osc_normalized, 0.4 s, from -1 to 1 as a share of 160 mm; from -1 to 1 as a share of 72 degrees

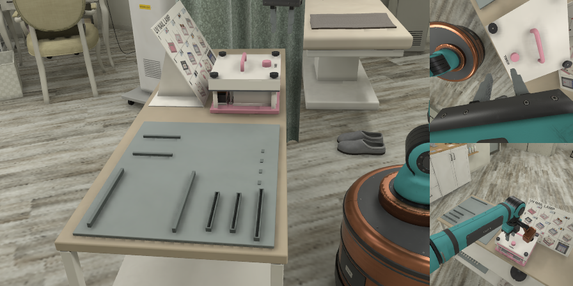R 530 98 243, 1 0 -100, 98 20 1, 39. Camera -35 1363 610, 48 -73 -48, -85 -53 -5

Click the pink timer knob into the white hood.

[-0.045, -0.010, 0.003, 0.000, 0.000, 0.000, 0.29]
